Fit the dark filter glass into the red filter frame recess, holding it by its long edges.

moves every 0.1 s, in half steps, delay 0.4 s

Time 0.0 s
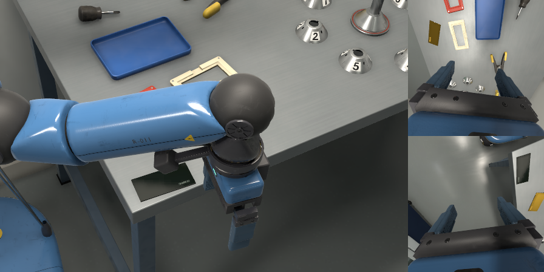C551 R517693371500600500468500595094e441658380 L514675508500600500468500595094e437635497

hold
R495504512
R485510529501498497500
R474520551504498494500
R466528568503498492474 L498498501
R462536581502496490500
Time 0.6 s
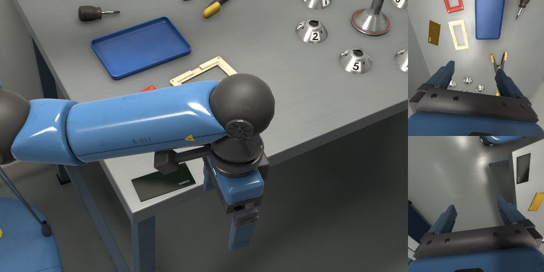C551 R517693371500600500468500595094e441658380 L514675508500600500468500595094e437635497

R458544587504496489500
R456552588506496490500
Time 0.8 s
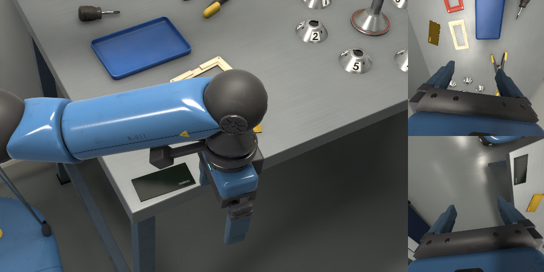C551 R515695375501600501467500594094e439659381 L514675508500600500468500595094e437635497

R459558585506496490500
R462564581505496488500
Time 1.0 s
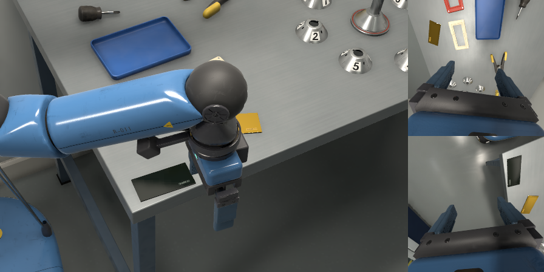C551 R510699386506600502465501594094e430663385 L514675508500600500468500595094e437635497

R464570576505494488500
R468574567505494491500
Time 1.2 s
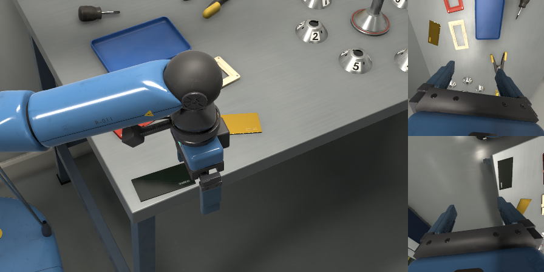C551 R505705396509600503464500593083e422664386 L514675508500600500468500595094e437635497

R476572552505496491500
R484562535505498493500
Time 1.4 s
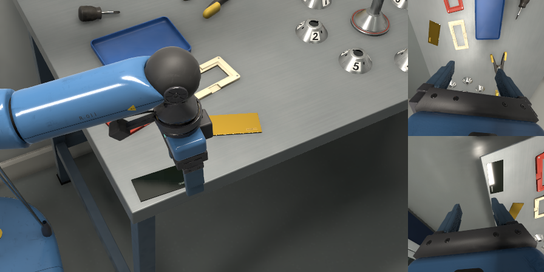C551 R502710403512599505463500593068e419665387 L514675508500600500468500595094e437635497

R492552520
R495538509501498497500
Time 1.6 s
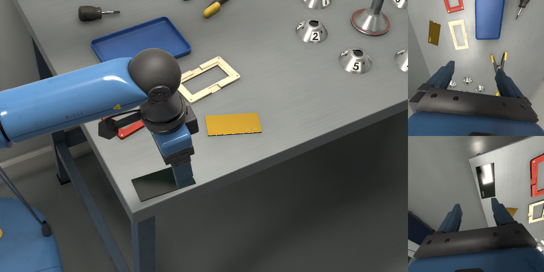C551 R498718411516598506461500592068e413666387 L514675508500600500468500595094e437635497

R499524503
R500514500
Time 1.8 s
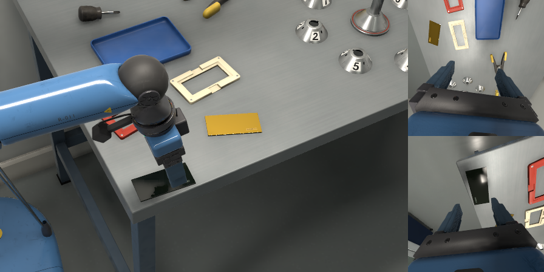C551 R496726416519598508460500592068e409666386 L514675508500600500468500595094e437635497

R500504500
hold
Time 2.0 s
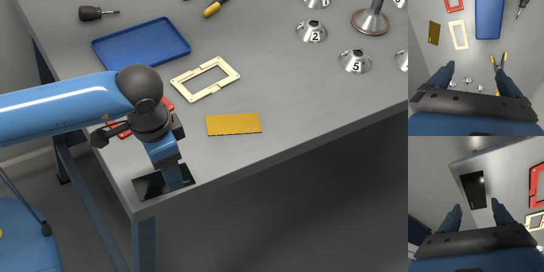C551 R495731418520598509460500592068e408666386 L514675508500600500468500595094e437635497

hold
R500502500
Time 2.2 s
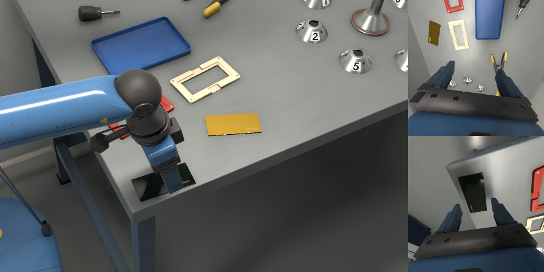C551 R495733418521597509459500591068e408666386 L514675508500600500468500595094e437635497

R500510500
R500516500
R500518500
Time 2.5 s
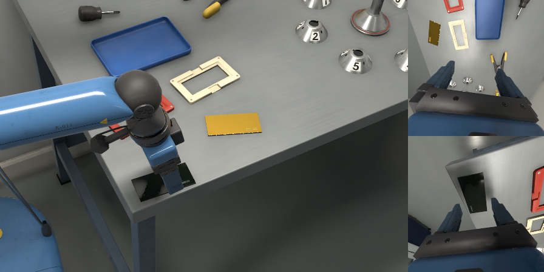C551 R495733418521597509459500591068e408666386 L514675508500600500468500595094e437635497

R500518500
R500514500
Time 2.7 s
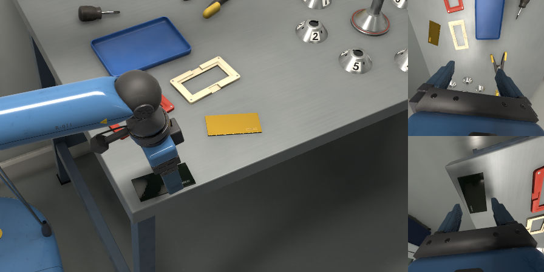C551 R495734418520597509459500591068e408666386 L514675508500600500468500595094e437635497

R500508500
hold
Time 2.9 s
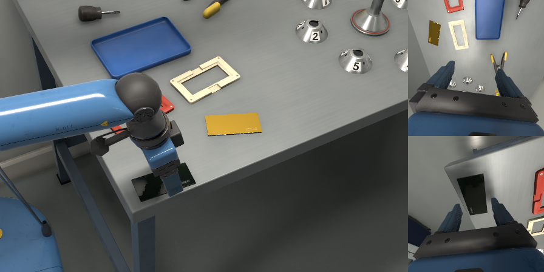C551 R495736418521597509459500591068e409666386 L514675508500600500468500595094e437635497

hold
R500500500500502500479
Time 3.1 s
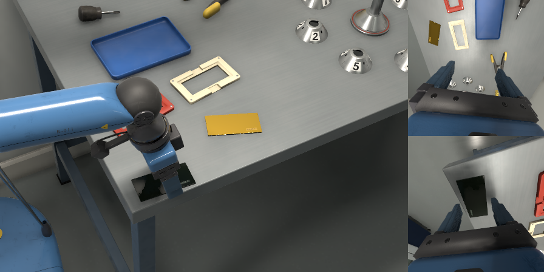C551 R495738418520597509459500591068e409666386 L514675508500600500468500595094e437635497

hold
hold
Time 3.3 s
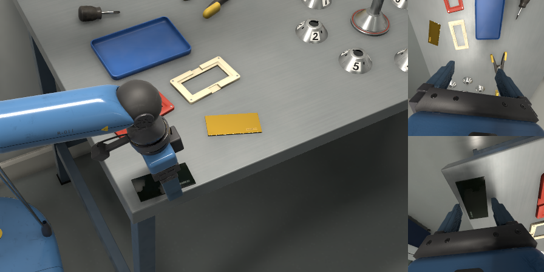C551 R495739418520597509459500591068e409666386 L514675508500600500468500595094e437635497

hold
hold
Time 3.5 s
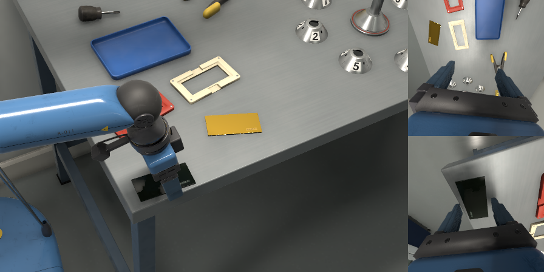C551 R495739418520597509459500591068e409666386 L514675508500600500468500595094e437635497

hold
hold
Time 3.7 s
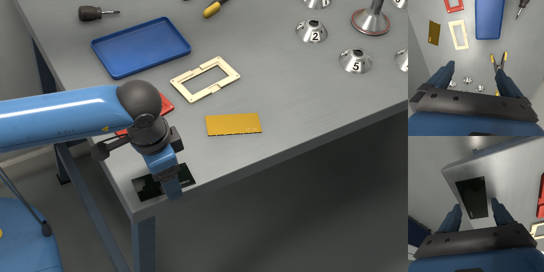C551 R495739418520598509460500592068e409666386 L514675508500600500468500595094e437635497

hold
R498488501500500500496
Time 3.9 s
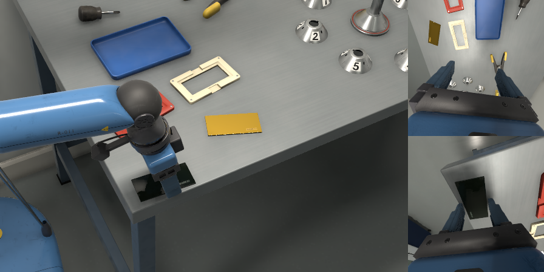C551 R495739418520598509460500592050e409666386 L514675508500600500468500595094e437635497

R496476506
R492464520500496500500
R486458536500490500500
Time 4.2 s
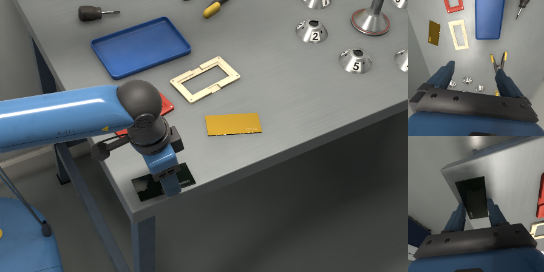C551 R495739418520597509460500592050e409666386 L514675508500600500468500595094e437635497

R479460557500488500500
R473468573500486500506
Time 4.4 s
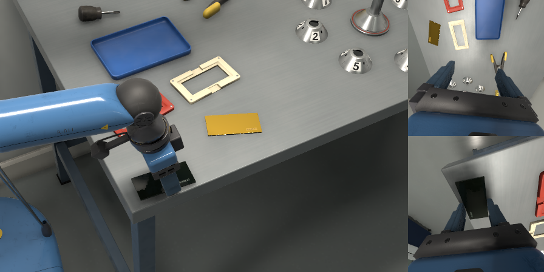C551 R495736419520597509460500592050e409666386 L514675508500600500468500595094e437635497

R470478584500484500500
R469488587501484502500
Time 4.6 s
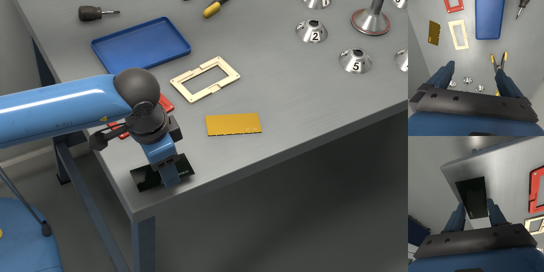C551 R494732422520597509457500590051e408666386 L514675508500600500468500595094e437635497

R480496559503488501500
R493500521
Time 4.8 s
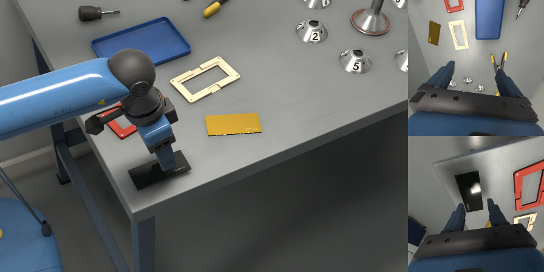C551 R491729428520597510454501589047e408666386 L514675508500600500468500595094e437635497

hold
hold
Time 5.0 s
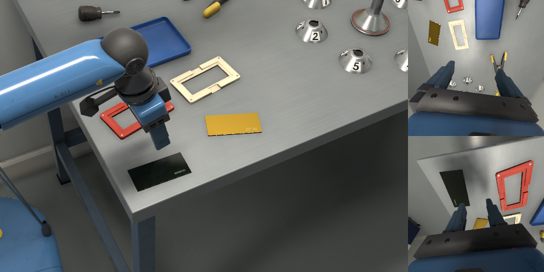C551 R487727440519597511447501585047e410666388 L514675508500600500468500595094e437635497

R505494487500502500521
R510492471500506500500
